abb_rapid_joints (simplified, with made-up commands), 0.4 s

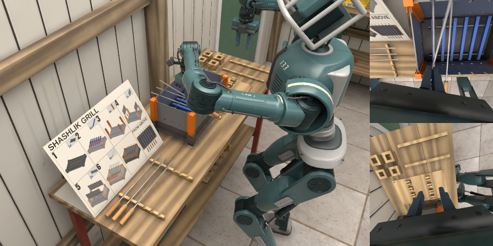R joints 105 89 -89 129 -79 102 -34, 308 -360 218, 0 0 -100, -97 24 0, 38. L joints 106 25 -101 98 104 -85 42, 445 67 196, 0 1 -100, -49 -87 -1, 4. Torso joints 356. Base. Camera 161 1125 1041, 20 -72 -67, -96 -28 0
T_ROB_R: MoveAbsJ [105.0,88.7,-88.7,128.9,-79.3,102.5,-34.5], v10, fine, tool0;
T_ROB_R: g_MoveTo 37.9;
T_ROB_L: MoveAbsJ [106.2,24.8,-100.8,97.8,103.9,-85.0,41.8], v10, fine, tool0;
T_ROB_L: g_MoveTo 4.0;
Set_torso [356.2];
Set_base [0.0,0.0,0.0];

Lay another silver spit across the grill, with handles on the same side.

T_ROB_R: MoveAbsJ [105.0,88.6,-88.7,128.9,-79.2,102.5,-34.4], v10, fine, tool0;
T_ROB_L: MoveAbsJ [105.3,10.5,-101.3,89.5,104.9,-82.0,61.9], v300, fine, tool0;
T_ROB_L: g_MoveTo 0.0;
